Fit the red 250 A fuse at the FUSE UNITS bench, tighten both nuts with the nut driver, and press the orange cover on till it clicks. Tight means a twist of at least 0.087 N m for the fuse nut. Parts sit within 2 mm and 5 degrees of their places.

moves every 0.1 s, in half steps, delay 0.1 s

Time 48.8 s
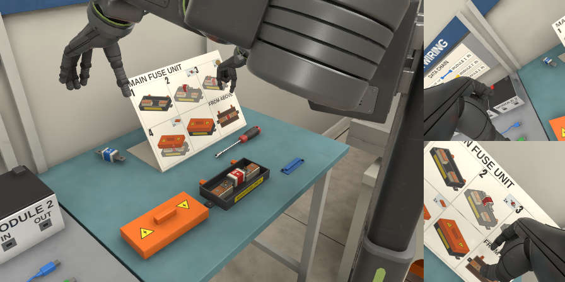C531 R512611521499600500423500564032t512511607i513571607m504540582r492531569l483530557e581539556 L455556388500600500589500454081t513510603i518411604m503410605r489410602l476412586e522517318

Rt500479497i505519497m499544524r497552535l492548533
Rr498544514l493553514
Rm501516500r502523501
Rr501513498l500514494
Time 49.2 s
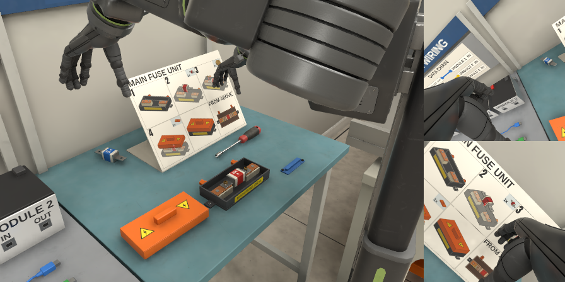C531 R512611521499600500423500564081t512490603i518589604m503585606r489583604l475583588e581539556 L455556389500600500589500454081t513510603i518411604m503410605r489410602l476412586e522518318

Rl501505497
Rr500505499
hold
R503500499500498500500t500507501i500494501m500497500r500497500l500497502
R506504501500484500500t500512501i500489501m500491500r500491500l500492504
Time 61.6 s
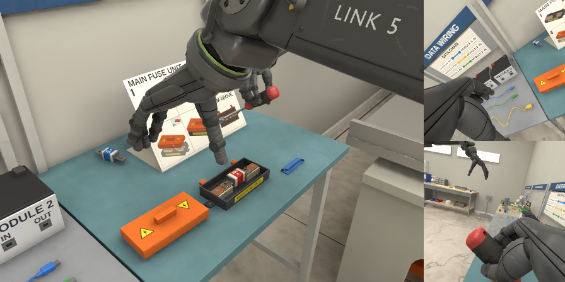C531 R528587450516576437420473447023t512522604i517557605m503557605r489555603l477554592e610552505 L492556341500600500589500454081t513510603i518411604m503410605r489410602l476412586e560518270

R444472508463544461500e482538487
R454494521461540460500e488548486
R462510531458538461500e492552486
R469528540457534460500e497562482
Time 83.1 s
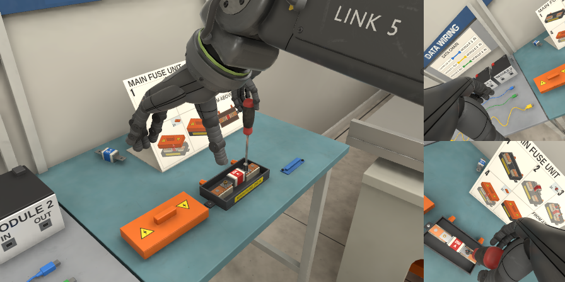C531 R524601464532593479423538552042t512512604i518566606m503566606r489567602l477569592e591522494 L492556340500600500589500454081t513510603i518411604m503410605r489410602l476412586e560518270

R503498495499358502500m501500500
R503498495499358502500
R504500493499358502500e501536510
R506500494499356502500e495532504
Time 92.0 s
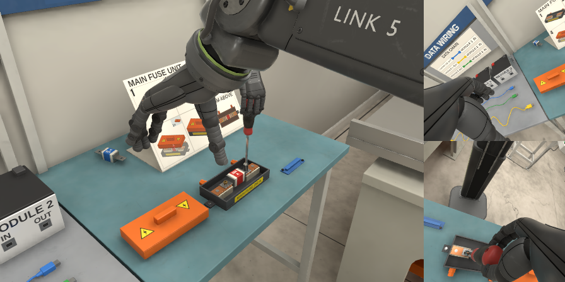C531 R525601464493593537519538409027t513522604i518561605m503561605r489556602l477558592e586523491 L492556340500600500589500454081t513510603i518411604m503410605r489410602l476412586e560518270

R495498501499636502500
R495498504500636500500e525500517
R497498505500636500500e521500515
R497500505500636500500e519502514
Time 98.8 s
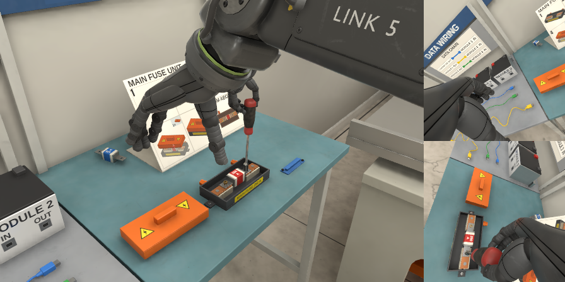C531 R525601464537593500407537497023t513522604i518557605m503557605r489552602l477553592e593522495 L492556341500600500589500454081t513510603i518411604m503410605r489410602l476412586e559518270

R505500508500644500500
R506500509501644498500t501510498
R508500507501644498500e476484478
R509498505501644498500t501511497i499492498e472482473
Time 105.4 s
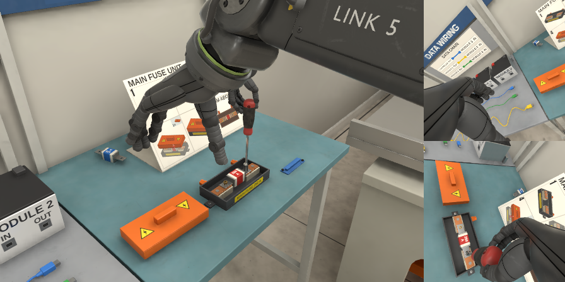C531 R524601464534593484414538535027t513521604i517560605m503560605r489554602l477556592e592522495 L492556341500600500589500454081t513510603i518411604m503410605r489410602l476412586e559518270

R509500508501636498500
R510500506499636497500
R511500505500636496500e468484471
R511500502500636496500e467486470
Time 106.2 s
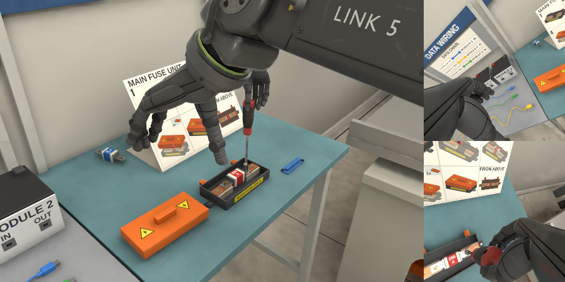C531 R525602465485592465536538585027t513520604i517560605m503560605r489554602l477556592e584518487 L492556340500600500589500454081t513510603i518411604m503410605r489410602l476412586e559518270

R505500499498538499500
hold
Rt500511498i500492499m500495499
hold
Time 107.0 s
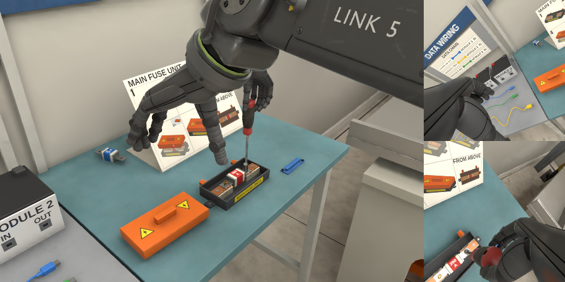C531 R525602465480593467549538579029t513519604i518560605m503559605r489554602l477556592e584517486 L492556340500600500589500454081t513510603i518411604m503410605r489410602l476412586e559518270

R499498502500454500500t500499500i500502500m500502500r500502500l500502500
R495498501499420502500t500499500i500502500m500503500r500503500l500503500
R495500501501392503500t500498500i500503500m500503500r500504500l500504500e517500515
R496500500501374503500t500494500i500506500m500505500r500510500l500510500
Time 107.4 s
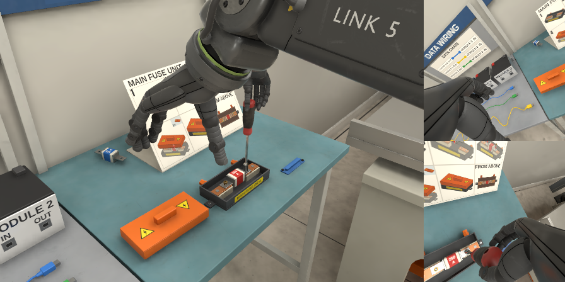C531 R524602465495592462512538592033t513517605i518563605m503563605r489557602l477559592e585517488 L492556340500600500589500454081t513510603i518411604m503410605r489410602l476412586e559518270

R497498498501366503500i500504500r500510500l500510500
R498498496499364502500i500502500r500508500e529530534
R499498497499364502500
R499500497501364503500
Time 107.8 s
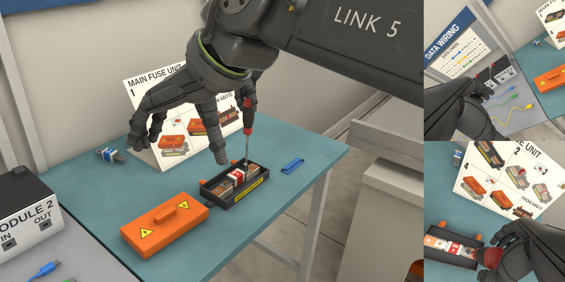C531 R524601464524592470442538572042t513512605i518567605m503566605r489567602l477568592e590520493 L492556340500600500589500454081t513510603i518411604m503410605r489410602l476412586e559518270

R500500496501364503500e518524520
R501498494501364503500
R502498492499364502500
R504498493499366502500e507528511
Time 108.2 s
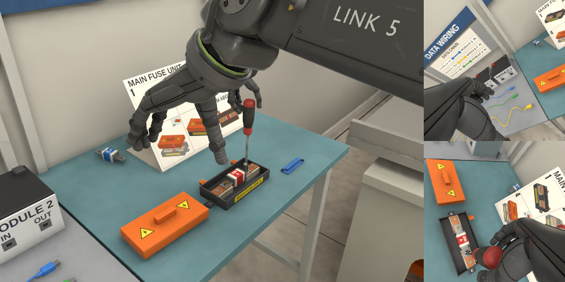C531 R525601464537593497407538506042t513512605i518567605m503566605r489567602l477568592e593525496 L492556340500600500589500454081t513510603i518411604m503410605r489410602l476412586e559518270

R506500494499366502500
R507500497501364503500
R508500498501364503500
R508498498499364502500e483530494
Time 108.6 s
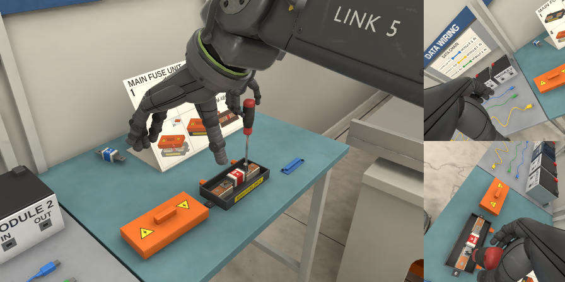C531 R525602464527593526432537436042t513512605i518567605m503566605r489567602l477568592e593531497 L492556340500600500589500454081t513510603i518411604m503410605r489410602l476412586e559518270

R511498497500364500500e477520488
R510500499500362500500e474512484
R510500499500362500500e472502481
R509500501499364502500e472480476
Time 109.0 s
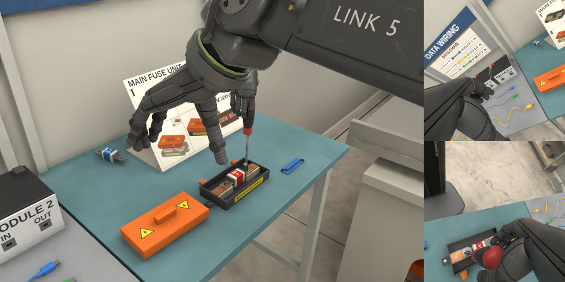C531 R525602464500593537501537407042t513512605i518567605m503566605r489567602l477568592e589533495 L492556340500600500589500454081t513510603i518411604m503410605r489410602l476412586e559518270

R510498503499364502500e468460469
R509498505502364501500e469456467
R508498507502368501500e472462469
R506498506502390501500e479466473
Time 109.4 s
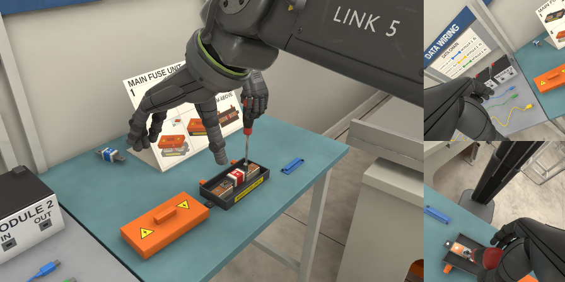C531 R525602464472593525568537437042t513512605i518567605m503566605r489567602l477568592e584527490 L492556340500600500589500454081t513510603i518411604m503410605r489410602l476412586e559518270

R504498505500418500500t500503500i500497500m500497500r500497500l500498500e484470476
R504498505500450500500t500506500i500492500m500495500r500495500l500495500
R503500502500472500500i500495500r500495500
R503500502t500505500i500495500m500495500r500495500l500495500
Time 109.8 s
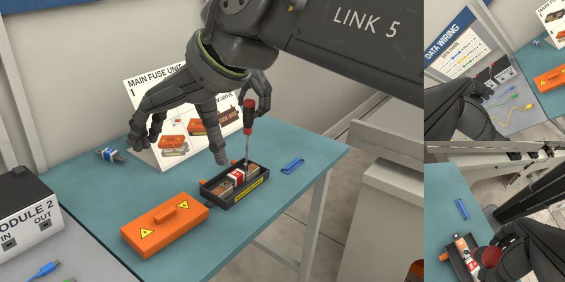C531 R525601464464593512587538468033t513516605i518561605m503562605r489563602l477564592e583523488 L492556340500600500589500454081t513510603i518411604m503410605r489410602l476412586e559518270

R503500502500500500500t500504500i500495500m500495500r500495500l500495500
R503498499500520500500t500504500i500496500r500496500
R503498499500546500500m500499500l500497500e498498499
R502498497500578500500t501512497i500494498m500498499r500495500l500495500
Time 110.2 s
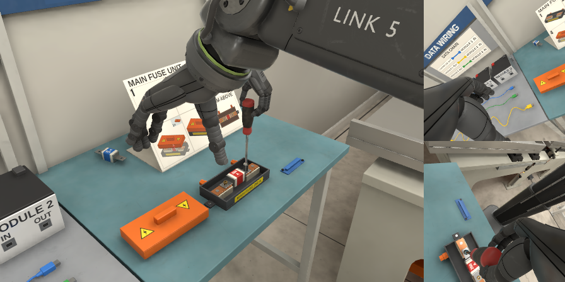C531 R525602464466593516583537459026t513520605i518558606m503558605r489558602l477560592e583523488 L492556340500600500589500454081t513510603i518411604m503410605r489410602l476412586e559518270

R500500496500604500500t502521493i499488496m501496498e504490500
R499500495500620500500t502522492i499487496m501495498e511498509
R498498496500626500500t502521493i499485496m500493498e516508517
R497498498500628500500t502521493i499484496m500492498r500499500l500499500
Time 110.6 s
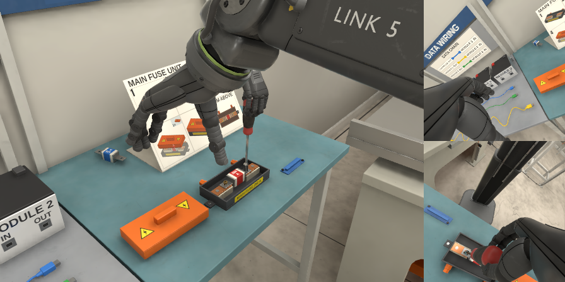C531 R525602464484593534540537416022t513524603i518558605m503558605r489554602l477555592e584522489 L492556340500600500589500454081t513510603i518411604m503410605r489410602l476412586e559518270

R497498501500626500500e521506520
R497498501499608502500t503518494i499487496l500499500
R499500502499582502500t503519494i500485496e517506515
R501500503499550502500t503521493i500484495
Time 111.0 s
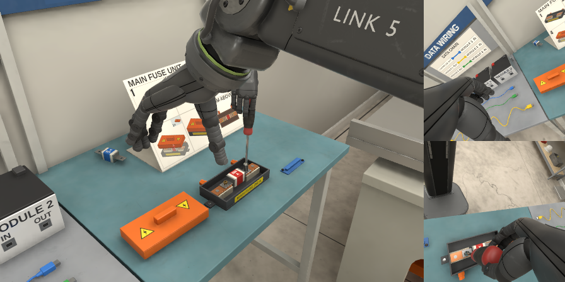C531 R525602464508593536480537409022t513524604i518558605m503558605r489553602l477554592e588523492 L492556340500600500589500454081t513510603i518411604m503410605r489410602l476412586e559518270

R502500501t503521492
hold
hold
Ri498484495m500491497
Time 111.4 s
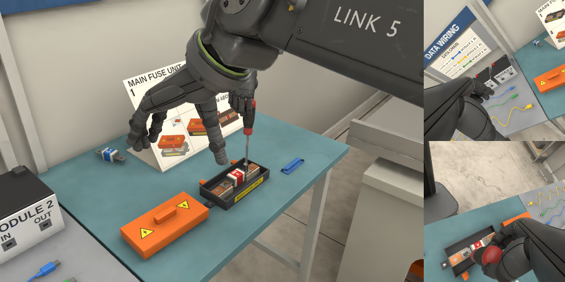C531 R525602463511593534470536411021t512524604i519558605m503558605r489553602l477554592e589523493 L492556340500600500589500454081t513510603i518411604m503410605r489410602l476412586e559518270

hold
hold
hold
R503498502503500499500
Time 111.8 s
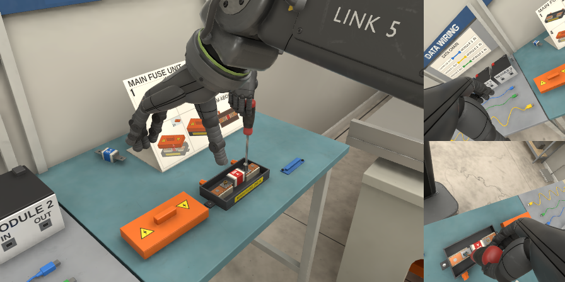C531 R525602464511593534471536411021t513524604i517558605m502558605r489553602l477554592e589524493 L492556340500600500589500454081t513510603i518411604m503410605r489410602l476412586e559518270

hold
R504500505
hold
hold
hold
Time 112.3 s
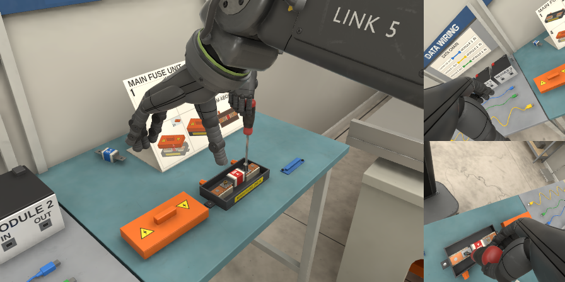C531 R525602464511593534471536411021t513524604i517558605m502558605r489553602l477554592e589524493 L492556340500600500589500454081t513510603i518411604m503410605r489410602l476412586e559518270

hold
R502500501503514499500
R502500501503530499500
R501500503503550499500e505498503
R501498503502566501500
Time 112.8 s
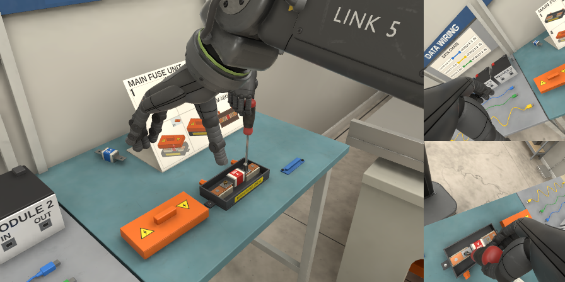C531 R525602464515593533461537415021t513524604i517558605m502558605r489553602l477554592e589523493 L492556340500600500589500454081t513510603i518411604m503410605r489410602l476412586e559518270

R500500504502574501500e512498507
R500500504502578501500
R500498504500580500500e510500506
R501498505501580498500e507500504
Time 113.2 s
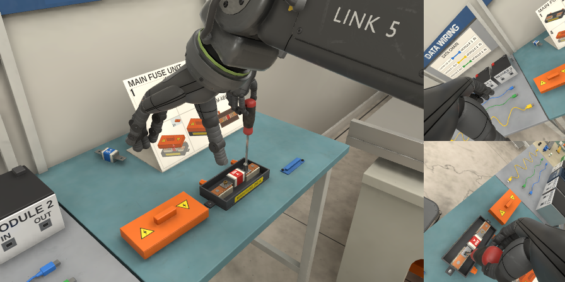C531 R525602464527593524429536440021t512524604i517558605m503558605r489553602l477554592e592522494 L492556340500600500589500454081t513510603i518411604m503410605r489410602l476412586e559518270

R502500504501580498500e506506506
R502500504503580499500
R502500504503580499500e500500500
R503498507503582499500t507521493
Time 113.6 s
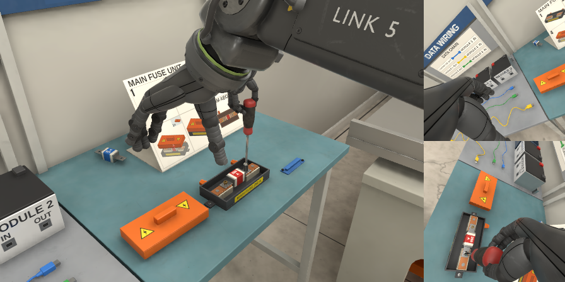C531 R525602464535593508409536480022t510524603i517557605m503559605r489553602l477554592e593522495 L492556340500600500589500454081t513510603i518411604m503410605r489410602l476412586e559518270

R503498507501582498500
R503500507501582498500
R504500505501580498500
R506498506503580499500t510522493
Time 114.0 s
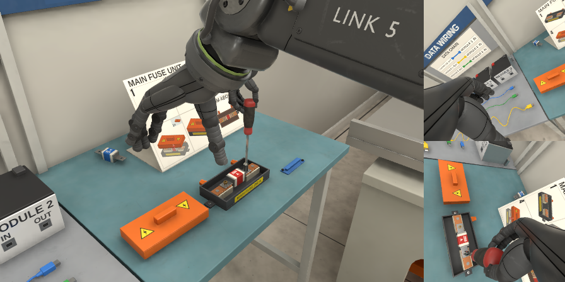C531 R524602464535593491410536524022t508524603i518556605m503560605r489553602l477554592e592521494 L492556340500600500589500454081t513510603i518411604m503410605r489410602l476412586e559518270

R507498504503582499500e488502493
R507500504501582498500t513522492m500488496e488514497
R507500504499582497500e485510493
R509500505499580497500
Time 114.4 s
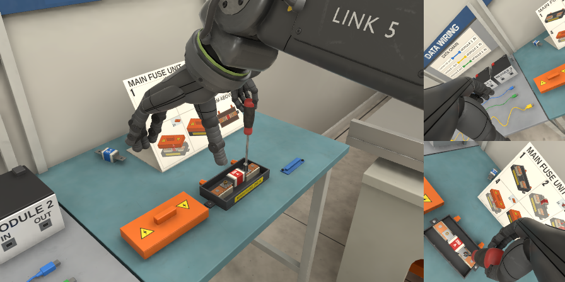C531 R524602464526594476431535563022t507524603i518556605m504561605r489553602l477554592e591522494 L492556340500600500589500454081t513510603i518411604m503410605r489410602l476412586e559518270

R509500505499570497500t516522492
R508498502501554498500
R506498501502534497500t519522492
hold
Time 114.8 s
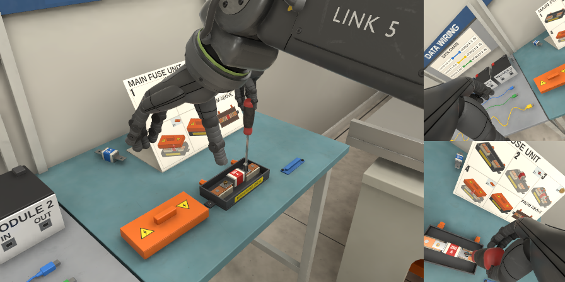C531 R524602465514594468459535584021t505525603i519556605m503561605r489553602l477554592e589521493 L492556340500600500589500454081t513510603i518411604m503410605r489410602l476412586e559518270

hold
hold
hold
R503500499498484496500
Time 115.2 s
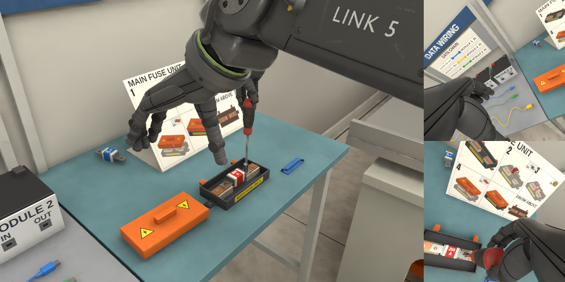C531 R524602465513594469462534586021t505525603i519556605m503560605r489553602l477554592e589521492 L492556340500600500589500454081t513510603i518411604m503410605r489410602l476412586e560518270

R502500497498464496500
R502500497497450498500
R502500497498448499500t512517495i498488496m500491497
R504500498498462499500t502506499i499495499m500497499
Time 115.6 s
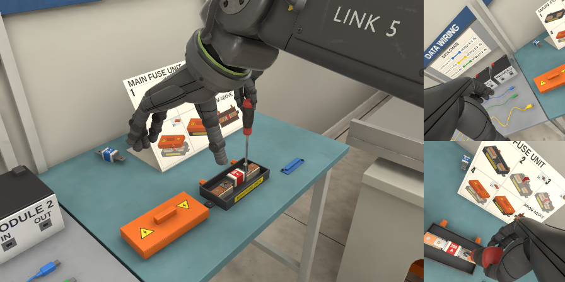C531 R524602464521594472442535574022t511524603i519557605m502559605r489553602l477554592e591522494 L492556341500600500589500454081t513510603i518411604m503410605r489410602l476412586e559518270

R504500498499478497500t496500499i500499500m501502500r500501500l500501500
R503500499499490497500t496499499i500501500m501503500r500502500l500502500e498494496
R503500499499490497500t497499499i500501500m501504500r500503500l500503500
R502498501496478495500t499499500i500502500m500503500r500503500l500503500
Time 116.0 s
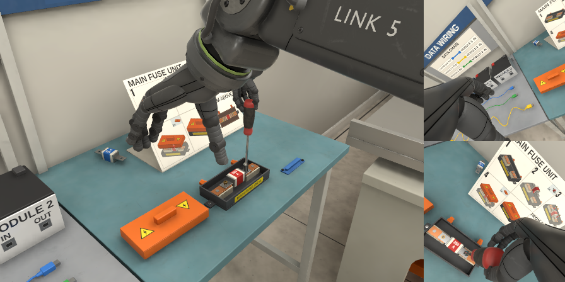C531 R525602464525594475434535567026t507522603i520559605m503562605r489555602l477556592e591522494 L492556340500600500589500454081t513510603i518411604m503410605r489410602l476412586e559518270

R502498501494460494500t500493500i500506500m500506500r500507500l500507500
R502498501493428496500t503486501i499512500m500510500r500511500l500515500
R502498497497404498500t504488501r500514500l500512500
R502498497497404501500t504492501i499506500m500504500e508516510
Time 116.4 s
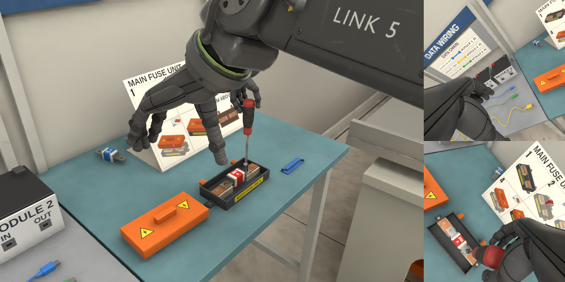C531 R525601464536592484416539537047t509511604i519569605m503571605r489566602l477569592e592525495 L492556340500600500589500454081t513510603i518411604m503410605r489410602l476412586e559518270

R502498497499420502500t503497501i499501500m500500501l500503500
R501498498499450502500
hold
R504500500
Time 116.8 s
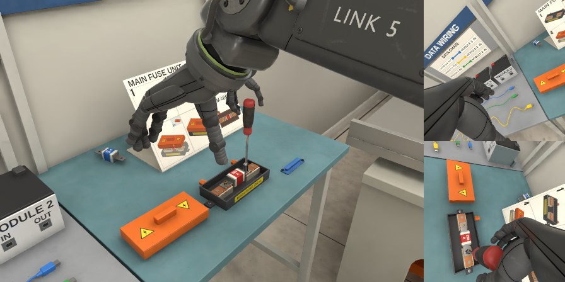C531 R525601464539592497408539505051t512508605i518570605m503571606r489571602l477572592e593526496 L492556340500600500589500454081t513510603i518411604m503410605r489410602l476412586e559518270

hold
hold
hold
R503500502488506512500
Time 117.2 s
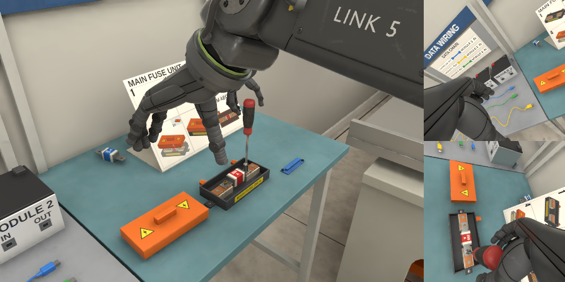C531 R525601464539592497408539504051t512508605i518570605m503571606r489571602l477572592e593526496 L492556340500600500589500454081t513510603i518411604m503410605r489410602l476412586e559518270

R505504503476514525500
R509508508457522540500
R511510509443528547500e595556551
R513512510430532546500e601568545
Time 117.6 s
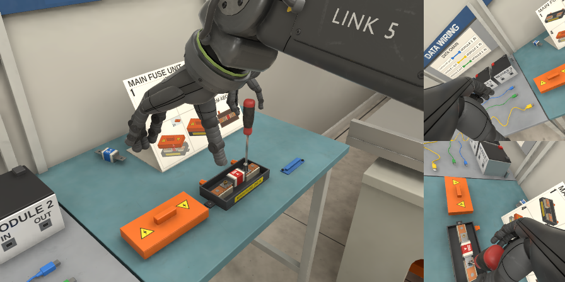C531 R525603464519595474403522508051t512508605i518570605m503571606r489571602l477572592e604532503 L492556340500600500589500454081t513510603i518411604m503410605r489410602l476412586e559518270

R511514509421534538500e591576534
R506516509415534533500
R504518509414534530500
R504520509418532532500
